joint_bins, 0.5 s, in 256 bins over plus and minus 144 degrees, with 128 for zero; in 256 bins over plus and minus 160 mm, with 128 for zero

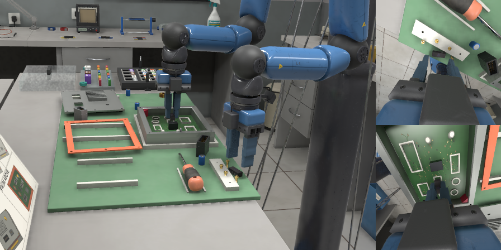R joints -31 2 95 0 -97 -59, 400 -22 916, 0 0 -100, 100 0 0, 13. L joints 20 -20 116 0 -96 -1, 295 296 913, 0 0 -100, 33 -94 0, 48. Torso joints 832. Base. Camera 637 1238 1342, -21 -92 -34, -98 20 5

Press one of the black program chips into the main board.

128 128 127 128 129 128 0 128 128 128 128 128 128 131 128 128 128 128
